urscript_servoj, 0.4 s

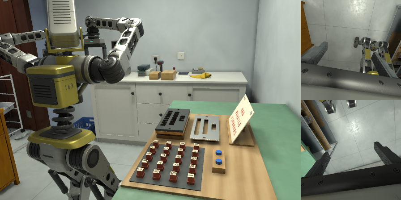R joints 124 3 -86 85 -56 97 -95, 335 66 321, 0 0 -100, 0 100 0, 110. L joints 11 114 11 119 121 -97 31, 299 362 272, 0 0 -100, 0 -100 0, 110. Torso joints 377. Base. Camera -765 -759 448, 88 39 -28, 40 -92 -5
servoj([2.1728, 0.0455, -1.5092, 1.4751, -0.9758, 1.7010, -1.6526]) # right
rq_move(0) # right
servoj([0.1941, 1.9844, 0.1875, 2.0760, 2.1195, -1.6921, 0.5395]) # left
rq_move(0) # left
set_torso([0.377])
set_base([0.000, 0.000, 0.0000])

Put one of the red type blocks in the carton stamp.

servoj([2.1757, 0.0462, -1.5072, 1.4805, -0.9744, 1.7001, -1.6476]) # right
servoj([0.2063, 1.9799, 0.1827, 2.0809, 2.1187, -1.6969, 0.5425]) # left
set_base([0.069, 0.000, -0.0009])
